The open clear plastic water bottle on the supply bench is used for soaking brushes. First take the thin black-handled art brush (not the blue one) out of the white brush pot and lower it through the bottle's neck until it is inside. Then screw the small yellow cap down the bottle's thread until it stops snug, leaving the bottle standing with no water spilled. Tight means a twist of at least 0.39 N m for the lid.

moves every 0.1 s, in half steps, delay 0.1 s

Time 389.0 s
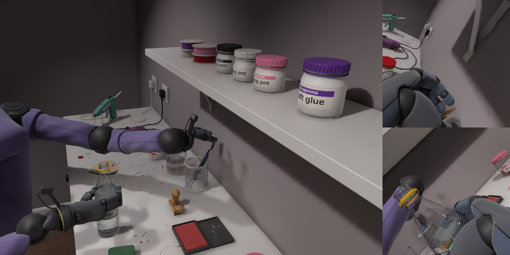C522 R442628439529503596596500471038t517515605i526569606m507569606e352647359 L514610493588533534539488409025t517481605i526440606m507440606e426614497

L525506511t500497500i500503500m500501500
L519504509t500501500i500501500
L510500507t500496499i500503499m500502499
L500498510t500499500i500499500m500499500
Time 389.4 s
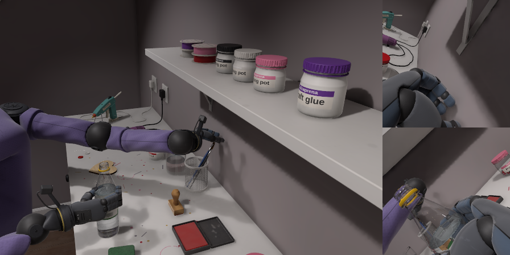C522 R442628439529503596596500471038t517515605i526569606m507569606e352647359 L521612495588533534540488409020t517478605i526443606m507443606e426608490

L489498515
L482498523t500501501
L481496526
L482498523
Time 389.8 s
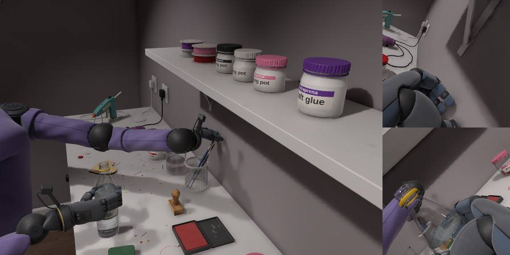C522 R442628439529503596596500471038t518515605i526569606m507569606e352647359 L520612499588533534540488409020t517477605i526442606m507442606e426611494

L484498519
L489500508498500501500
L494504495497500507500
L494514485494502516500
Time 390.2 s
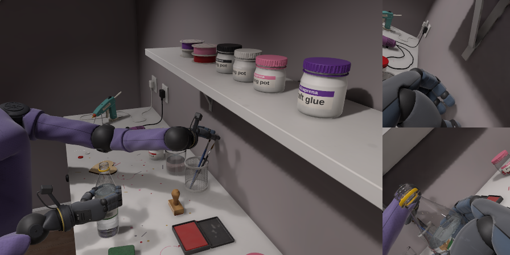C522 R442628439529503596596500471038t518515605i526569606m507569606e352647359 L518613501588535534540488409020t517478606i526442606m507442606e426615501

L489524481489504525500
L484532482484504533500
Rt501524495m500490498 L482536486484504536500
L482532488490504527500
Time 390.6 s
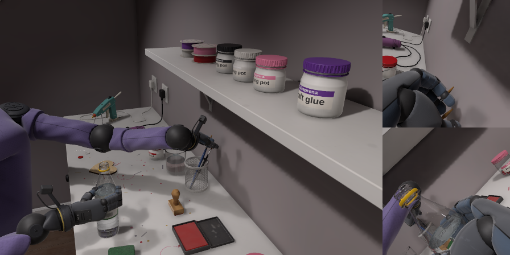C522 R442628439529503596596500471038t518515605i526569606m507569606e352647359 L516620497579554528540488409020t517478606i526442606m507442606e426613497

L485522493495502513500
L490512497
L494504499498500501500
hold
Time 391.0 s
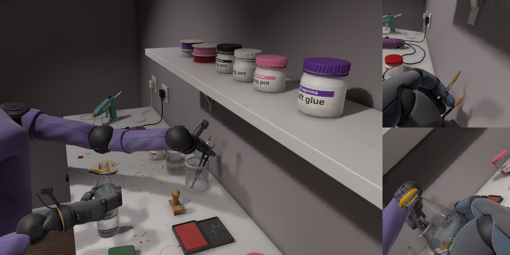C522 R442628439529503596596500471038t517515605i526568606m507568606e352647359 L514625496574563524540488409020t517478606i526442606m507442606e426613496

hold
hold
hold
hold
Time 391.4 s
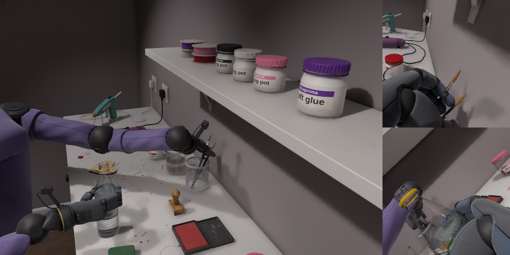C522 R442628439529503596596500471038t517515605i526568606m507568606e352647359 L514625496574563524540488409020t517478606i526442606m507442606e426613496

L496494498
L499494496
L500494493
L498494494
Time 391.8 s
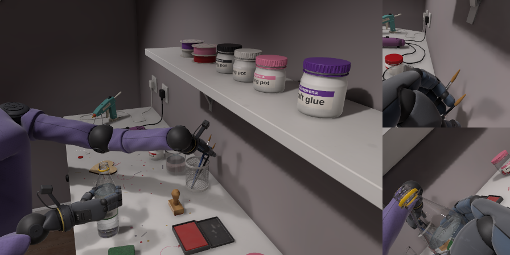C522 R442628439529503596596500471038t517515605i526568606m507568606e352647359 L515625495574563524540488409020t517478606i526442606m507442606e426612495

hold
L497496502
L499498506
L499500508
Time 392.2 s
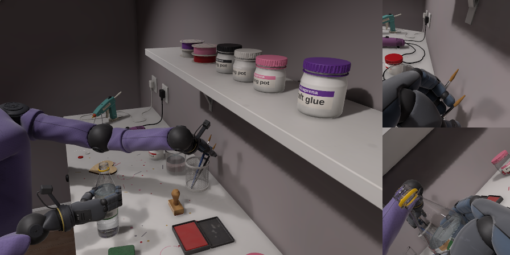C522 R442628439529503596596500471038t517515605i526568606m507568606e352647359 L515625495574563524540488409020t517478606i526442606m507442606e426611493

L497500507
L498500504
hold
hold
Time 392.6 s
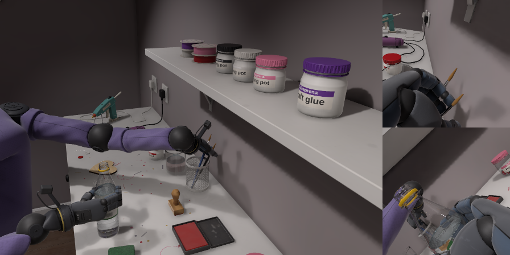C522 R442628439529503596596500471038t517515605i526568606m507568606e352647359 L516625496574563524540488409020t517478606i526442606m507442606e426610493

hold
hold
hold
L492496503
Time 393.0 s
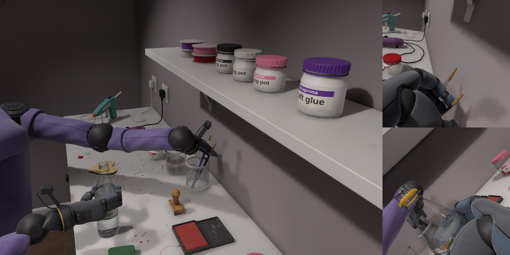C522 R442628439529503596596500471038t517515605i526568606m507568606e352647359 L516625495574563524540488409020t517478606i526442606m507442606e426610493

hold
hold
hold
hold
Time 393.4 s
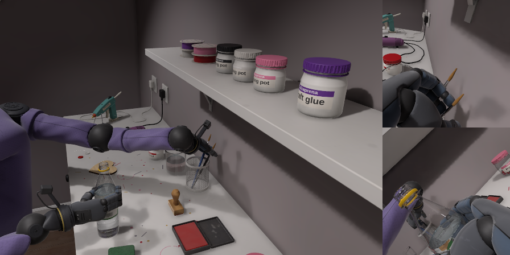C522 R442628439529503596596500471038t517515605i526568606m507568606e352647359 L516625496574563524540488409020t517478606i526442606m507442606e426611494

hold
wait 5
Lt500497500i500502500m500502500
Lt500496499i500501500m500501500
Lt500498500
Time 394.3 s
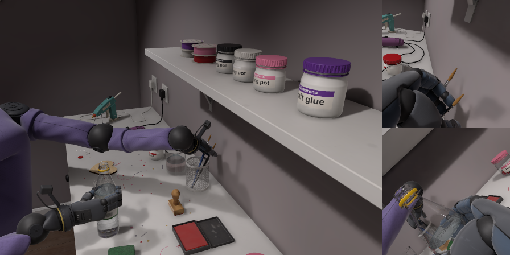C522 R442628439529503596596500471038t517515605i526568606m507568606e352647359 L516625496574563524540488409018t517477606i526443606m507443606e426611494

Lt500497499i500501500
Lt499500500
L494498502t500499500
L493498505t500501500m500501500
Lt500497500i500504500m500504500
Lt500496500
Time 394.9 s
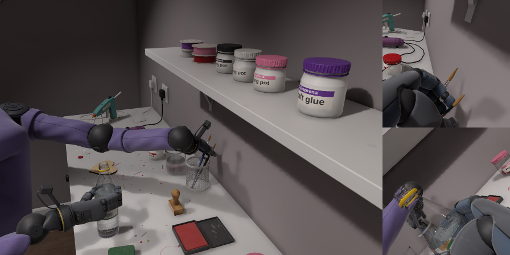C522 R442628439529503596596500471038t517515605i526568606m507568606e352647359 L516625496574563524540488409015t517474605i526443606m507443606e426611494

Li500504500m500504500
Lt500497500i500504500m500504500
Lt500497500i500504500m500504500
Lt500497500i500504500m500504500
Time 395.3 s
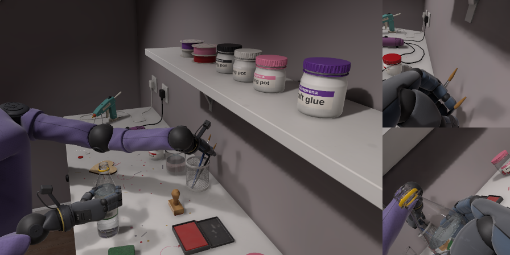C522 R442628439529503596596500471038t517515605i526568606m507568606e352647359 L516626496574563524540488409008t517471605i526448606m507448606e426612495

Lt500497500i500504500m500504500
Lt500501500i500505500m500499500
Li500505500
Lt500496499i500502499m500501499
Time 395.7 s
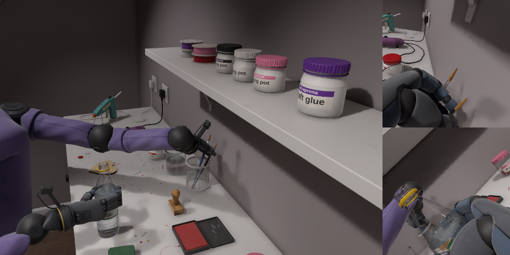C522 R442628439529503596596500471038t517515605i526568606m507568606e352647359 L516625496574563524540488409003t517470606i526451607m507451607e426612495

Lt500493498i500503498
Rt500524495
hold
Lm500502500
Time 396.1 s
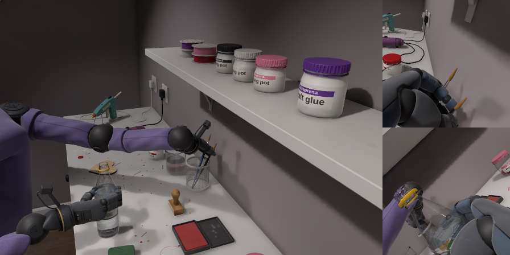C522 R442628439529503596596500471038t517515605i526568606m507568606e352647359 L516625496574563524540488409002t517469605i526451606m507451606e426612495

hold
hold
L496498501501502502500
L496498501502504503500
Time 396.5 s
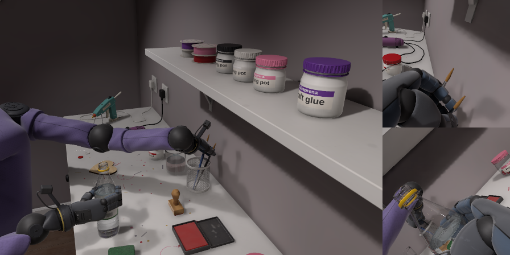C522 R442628439529503596596500471038t516515605i526568606m507568606e352647359 L516625496574563524540488409001t517468605i526451606m507451606e426612495

L494498502505504507500
L494498502507504507500
L494498499506506505500
L494498499506506505500
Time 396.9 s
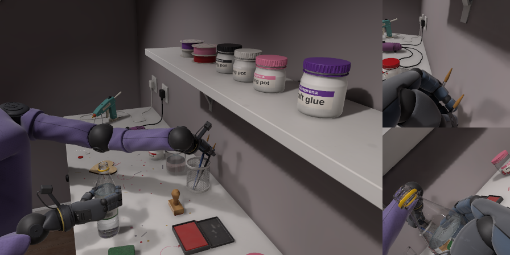C522 R442628439529503596596500471038t516515605i526568606m507568606e352647359 L516626496572565524538493408001t517468605i526451606m507451606e426611494

L494498502505504504500
L496498501504502502500
L496498501503502500500t500498500
Lm500501500
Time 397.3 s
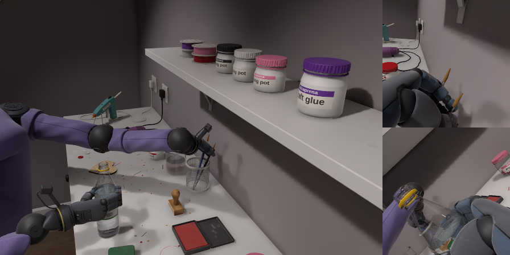C522 R442628439529503596596500471038t516515605i526568606m507568606e352647359 L515626496571567524535498406001t517468605i526452606m507452606e426612495

hold
Lt500498499i500501499
hold
Lt500501500i500499500m500498500
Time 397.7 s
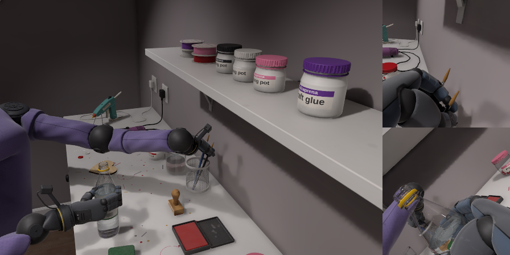C522 R442628439529503596596500471038t516515605i526568606m507568606e352647359 L515626496571566524534498406000t517466605i526453606m507453606e426612495

Lt499507501i500494501m500494501
Lt499510501i500491501m500491501
hold
hold
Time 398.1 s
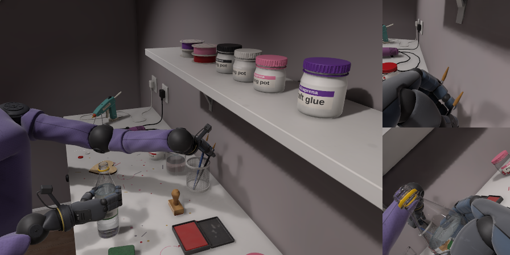C522 R442628439529503596596500471038t516515605i526568606m507568606e352647359 L515626496571566524534498406010t517472605i526447607m507447607e426612495

Rt502524495i500482495
hold
L494496502499498498500
L494496502498492494500
